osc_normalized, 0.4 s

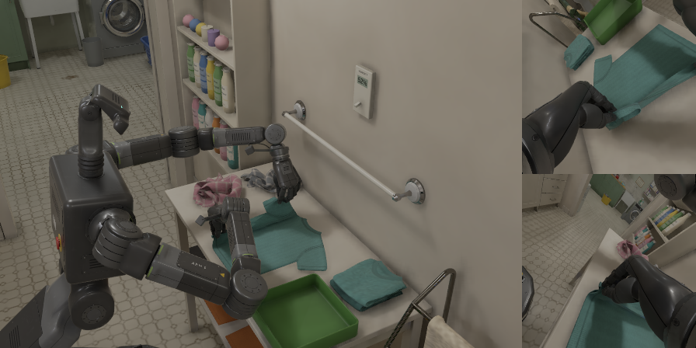R 400 46 790, 0 19 -98, 0 98 19, 0, tips 14 40 125, 21 52 126, 4 51 125, -12 47 122, -28 49 109. L 639 49 847, 0 19 -98, 0 98 19, 0, tips 15 -41 125, 22 -52 126, 3 -50 125, -12 -47 122, -28 -49 109. Base. Camera -72 -1310 1841, 37 78 -50, 90 -44 -2

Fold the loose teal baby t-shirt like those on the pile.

[0.000, -0.107, 0.001, 0.090, -0.005, -0.001, 1.00, 0.000, 0.000, 0.000, 0.000, 0.000, 0.000, 0.000, 0.000, 0.000, 0.000, 0.000, 0.000, 0.000, 0.000, 0.000, -0.010, -0.277, -0.034, 0.029, -0.074, -0.021, 1.00, 0.000, 0.000, 0.000, 0.000, 0.000, 0.000, 0.000, 0.000, 0.000, 0.000, 0.000, 0.000, 0.000, 0.000, 0.000, 0.000, 0.000, 0.000]
